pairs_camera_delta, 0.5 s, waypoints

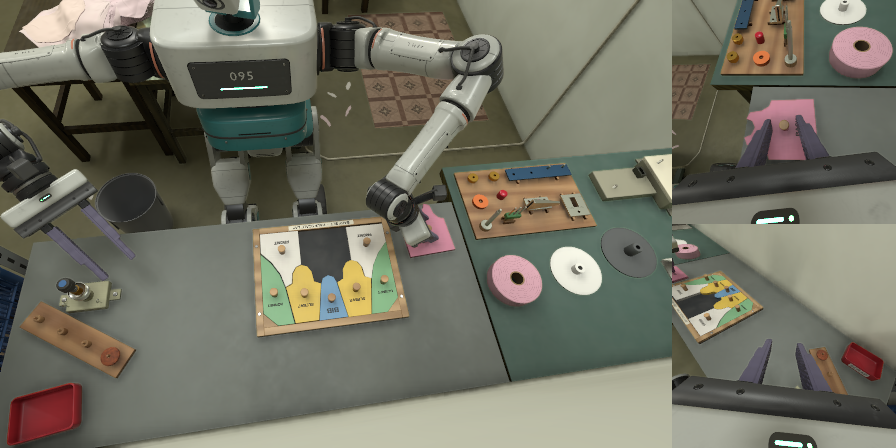R -407 72 664, 53 77 36, -67 64 -37, 44. L 224 11 881, 51 21 84, 32 85 -41, 45. Base. Camera 805, 5 -45 -89

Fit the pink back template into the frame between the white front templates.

R: position x=+0 y=+0 z=+0 | L: position x=+0 y=+0 z=+0 grip=-45
